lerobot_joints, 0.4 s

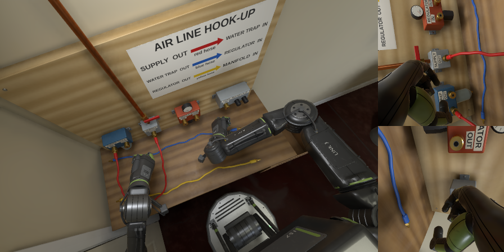R joints 85 15 -103 96 39 -115 67, 503 -141 118, -5 -74 -68, 100 -8 2, 17, tips 17 24 106, 17 70 107, 7 43 74, -10 41 66, -21 39 60. L joints 35 42 -16 123 38 -83 -37, 529 273 213, 58 43 -69, -56 83 4, 17, tips 17 -24 106, 17 -70 107, 7 -43 75, -10 -40 66, -22 -39 59. Torso joints 454. Base. Camera 287 105 854, 40 -12 -91, -49 -86 -11
{"right_j1.pos": 85.0, "right_j2.pos": 14.7, "right_j3.pos": -103.0, "right_j4.pos": 96.4, "right_j5.pos": 38.9, "right_j6.pos": -115.1, "right_j7.pos": 66.7, "right_grip.pos": 18, "right_thumb_x.pos": 17.0, "right_thumb_y.pos": 24.2, "right_thumb_z.pos": 106.3, "right_index_x.pos": 16.9, "right_index_y.pos": 69.6, "right_index_z.pos": 107.5, "right_middle_x.pos": 6.6, "right_middle_y.pos": 43.4, "right_middle_z.pos": 74.1, "right_ring_x.pos": -10.3, "right_ring_y.pos": 40.6, "right_ring_z.pos": 66.0, "right_little_x.pos": -21.2, "right_little_y.pos": 38.7, "right_little_z.pos": 59.9, "left_j1.pos": 34.9, "left_j2.pos": 41.8, "left_j3.pos": -16.1, "left_j4.pos": 122.5, "left_j5.pos": 38.4, "left_j6.pos": -83.0, "left_j7.pos": -37.0, "left_grip.pos": 18, "left_thumb_x.pos": 17.0, "left_thumb_y.pos": -24.4, "left_thumb_z.pos": 106.5, "left_index_x.pos": 17.1, "left_index_y.pos": -70.0, "left_index_z.pos": 107.4, "left_middle_x.pos": 6.6, "left_middle_y.pos": -43.3, "left_middle_z.pos": 74.5, "left_ring_x.pos": -9.9, "left_ring_y.pos": -40.1, "left_ring_z.pos": 66.0, "left_little_x.pos": -21.6, "left_little_y.pos": -38.8, "left_little_z.pos": 59.4, "t1.pos": 453.9, "forward.pos": 0.0, "left.pos": 0.0, "turn_left.pos": 0.0}

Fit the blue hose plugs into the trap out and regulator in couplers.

{"right_j1.pos": 85.5, "right_j2.pos": 16.5, "right_j3.pos": -112.1, "right_j4.pos": 91.2, "right_j5.pos": 46.5, "right_j6.pos": -108.7, "right_j7.pos": 80.1, "right_grip.pos": 18, "right_thumb_x.pos": 17.1, "right_thumb_y.pos": 23.7, "right_thumb_z.pos": 106.8, "right_index_x.pos": 16.8, "right_index_y.pos": 69.6, "right_index_z.pos": 108.2, "right_middle_x.pos": 6.6, "right_middle_y.pos": 43.4, "right_middle_z.pos": 74.2, "right_ring_x.pos": -10.3, "right_ring_y.pos": 40.6, "right_ring_z.pos": 65.9, "right_little_x.pos": -20.8, "right_little_y.pos": 38.7, "right_little_z.pos": 59.9, "left_j1.pos": 38.1, "left_j2.pos": 34.7, "left_j3.pos": -22.9, "left_j4.pos": 128.8, "left_j5.pos": 25.6, "left_j6.pos": -94.9, "left_j7.pos": -23.5, "left_grip.pos": 18, "left_thumb_x.pos": 16.9, "left_thumb_y.pos": -24.3, "left_thumb_z.pos": 106.5, "left_index_x.pos": 16.8, "left_index_y.pos": -70.4, "left_index_z.pos": 107.3, "left_middle_x.pos": 6.6, "left_middle_y.pos": -43.3, "left_middle_z.pos": 74.6, "left_ring_x.pos": -9.9, "left_ring_y.pos": -40.0, "left_ring_z.pos": 66.0, "left_little_x.pos": -20.9, "left_little_y.pos": -38.6, "left_little_z.pos": 59.2, "t1.pos": 454.1, "forward.pos": -0.1, "left.pos": 0.0, "turn_left.pos": 0.0}
